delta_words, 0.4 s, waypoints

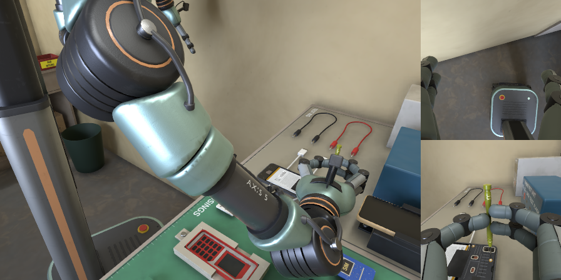R 244 314 442, 51 3 86, 86 -1 -51, 0, tips 0 -10 130, 12 6 131, -12 6 131. L -105 238 1104, 31 93 21, 55 0 -84, 126, tips 0 75 145, 12 -74 147, -12 -74 147. Base. Camera 398, 0 51 86, 100 0 0

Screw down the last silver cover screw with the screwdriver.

R down 4 away 1t500517488i500483487m500482484 L right 0 B500500500
